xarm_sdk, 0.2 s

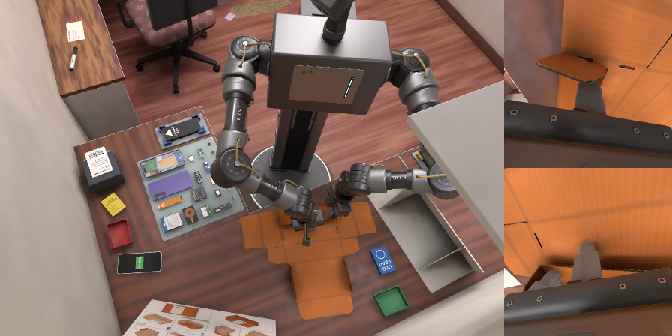R 475 25 12, -5 31 -95, 22 -92 -31, 0. L 418 86 29, 15 -15 -98, 97 22 11, 0. Base. Camera 936 -208 1352, -46 0 -89, -7 100 3
right.set_servo_cartesian([475.1, 24.9, 12.4, -161.7, -1.0, 13.0])
right.set_gripper_position(0)
left.set_servo_cartesian([418.3, 86.0, 28.5, 173.6, 10.4, 101.9])
left.set_gripper_position(0)
base.move(0.0, 0.0, 0.0)

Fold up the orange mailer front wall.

right.set_servo_cartesian([473.5, 24.0, 3.2, -162.0, -0.2, 13.1])
right.set_gripper_position(11)
left.set_servo_cartesian([418.0, 87.0, 26.0, 174.0, 10.3, 102.0])
left.set_gripper_position(1)
